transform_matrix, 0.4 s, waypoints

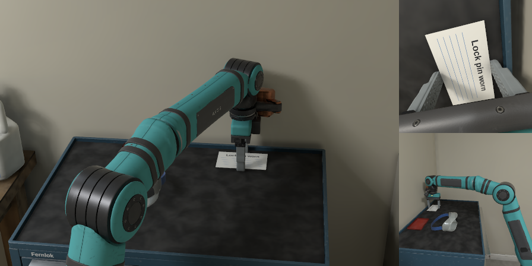R 350 753 13, 0 0 -100, 0 100 0, 76. Camera 473 -690 905, -14 86 -49, 99 14 -3
matrix: -1.000 0.000 0.004 0.350 0.000 1.000 -0.002 0.753 -0.004 -0.002 -1.000 0.013; gripper: 0.076

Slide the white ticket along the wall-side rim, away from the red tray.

matrix: -1.000 0.000 0.004 0.350 0.000 1.000 -0.002 0.753 -0.004 -0.002 -1.000 0.018; gripper: 0.091
